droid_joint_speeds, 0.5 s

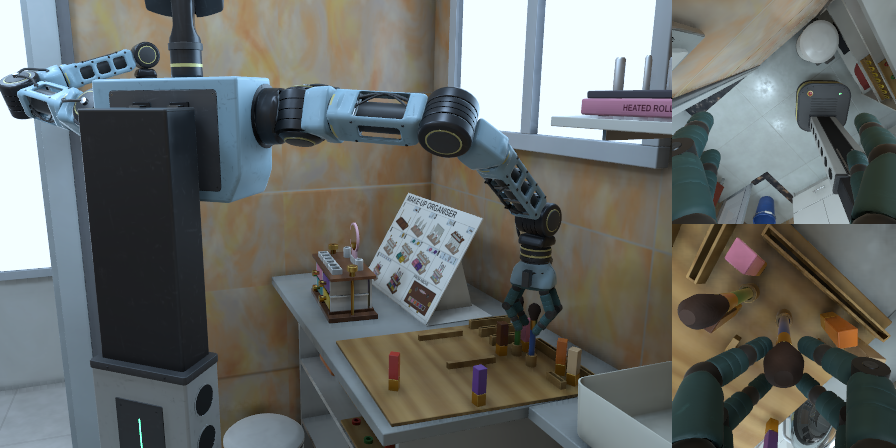R joints 70 97 -115 73 -71 49 -106, 246 -658 107, -1 1 -100, -27 -96 0, 20, tips 18 -17 131, 19 19 131, -19 18 131, -19 -18 131. L joints 147 82 -122 122 110 -107 131, 353 334 451, 0 0 -100, 0 -100 0, 112, tips 19 66 131, 19 -66 131, -19 -66 131, -19 66 131. Torso joints 860. Base. Camera -952 -696 568, 91 35 -21, 36 -93 -1

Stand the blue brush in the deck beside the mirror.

[0.00, 0.00, 0.00, 0.00, 0.00, 0.00, 0.00, 0.96, 0.000, 0.015, 0.000, 0.000, -0.011, 0.000, 0.000, -0.014, 0.000, 0.000, 0.013, 0.000, 0.00, 0.00, 0.00, 0.00, 0.00, 0.00, 0.00, 0.00, 0.000, 0.000, 0.000, 0.000, 0.000, 0.000, 0.000, 0.000, 0.000, 0.000, 0.000, 0.000, 0.000, 0.000, 0.000, 0.000]
